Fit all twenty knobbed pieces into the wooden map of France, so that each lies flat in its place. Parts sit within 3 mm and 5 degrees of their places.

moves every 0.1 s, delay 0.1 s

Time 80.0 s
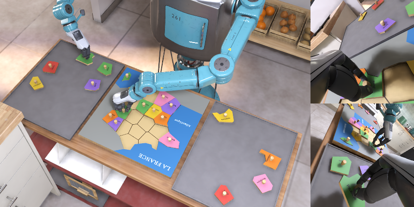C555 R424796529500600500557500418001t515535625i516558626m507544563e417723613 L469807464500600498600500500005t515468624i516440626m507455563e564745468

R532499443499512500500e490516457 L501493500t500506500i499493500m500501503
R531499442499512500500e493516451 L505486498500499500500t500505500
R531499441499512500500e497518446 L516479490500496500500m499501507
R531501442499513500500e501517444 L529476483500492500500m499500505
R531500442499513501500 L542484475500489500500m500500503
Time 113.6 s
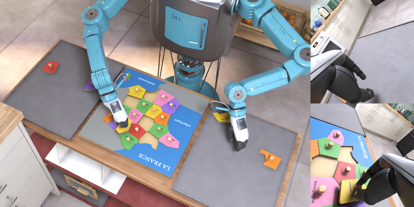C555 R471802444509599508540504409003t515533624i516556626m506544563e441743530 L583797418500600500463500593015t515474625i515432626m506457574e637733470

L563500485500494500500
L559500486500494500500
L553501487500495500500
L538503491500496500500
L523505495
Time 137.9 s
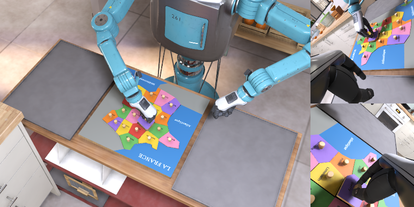C555 R494803450493599510579512440002t516534625i516558626m506545563e451744523 L568781441499600499597501525014t515474624i515433625m506456574e652721481

L502500500
hold
hold
hold
R500501500500499500500
R500503500
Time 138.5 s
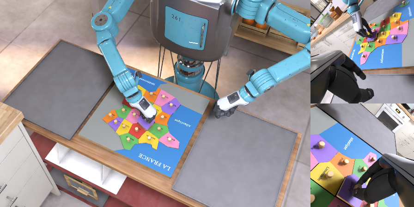C555 R494803450493599510579512440002t516534625i516558626m506545563e451744523 L569781441500600500597500524014t515474624i515433625m506456574e653721482

R501505500
R501505500
R501504499
R501502498
R501503499498499498500
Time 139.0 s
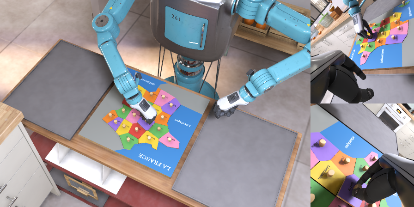C555 R494805450493599510580512441002t516534625i516558626m506545563e452745523 L569781441500600500597500524014t515474624i515433625m506456574e653721482

R500503501496499497500
R498504502495500496500
R498502502495501497500
R499502502496500497500
R499502502496500497500
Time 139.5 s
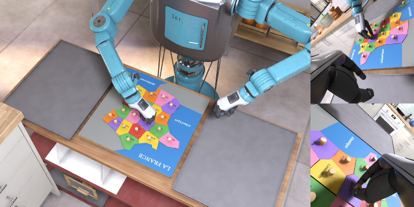C555 R494806450497600504580505440002t516534625i516558626m506545563e449748526 L569781441500600500597500524014t515474624i515433625m506456574e653721482

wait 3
Rt501507498i501493498
Rt500502499i500498499
Rt500499500i500501500
Rt500499500i500501500
Rt500498500i500502500
Rt500498500i499502500
Rt500496500i499504500
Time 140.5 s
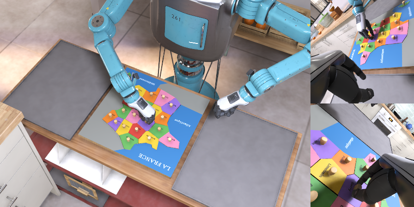C555 R494807450500600500580500440006t515532625i516560626m506545563e447750528 L569781441500600500597500524014t515474624i515433625m506456574e653721482

Rt500498500m500500502
Rt500500499m500501504
Rt500501500m500500505
R500499500t500499500i500501499m500498507
R500494500t500496500i500504499m500498506
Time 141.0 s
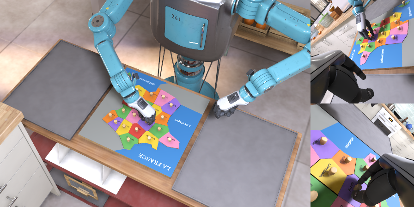C555 R494807450500600500580500440009t515530624i515564626m506545568e447750528 L569781441500600500597500524014t515474624i515433625m506456574e653721482

R498486502e493490501
R491475508500502500500m500500502
R482468516500505500500m500500502
R471472527500507500500
R463481536501509500500
